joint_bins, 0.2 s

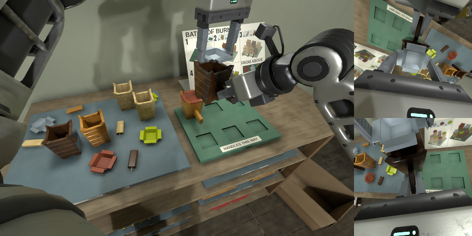R joints 58 11 -48 105 52 -84 13, 471 76 1090, 37 59 -72, 84 -55 -3, 13. L joints 115 23 -100 71 -67 99 104, 507 128 1171, -3 1 -100, -84 55 3, 77. Torso joints 463. Base. Head 26 45. Camera 113 36 1338, 63 32 -71, 45 -90 0

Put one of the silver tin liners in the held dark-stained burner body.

128 128 128 128 128 128 128 0 123 129 127 130 127 125 127 169 128 128 128 128 128 128
